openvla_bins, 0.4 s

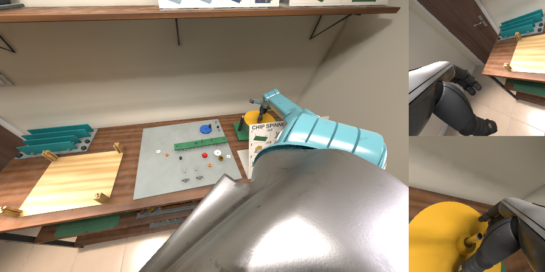R 363 -130 873, -2 66 75, 52 -63 57, 71, tips 15 -12 123, 16 104 124, 6 44 77. L -558 251 95, 0 67 74, 89 33 -30, 60, tips 15 -9 125, 23 -84 126, 7 -85 126. Base. Head -49 48. Camera 703, 0 -67 -74

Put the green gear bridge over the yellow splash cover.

119 116 115 130 133 139 163 128 132 129 127 122 129 128 128 127 128 128 128 128 128 128 160 128 128 128 128 128 128 128 128 128 128 128 128 128 128
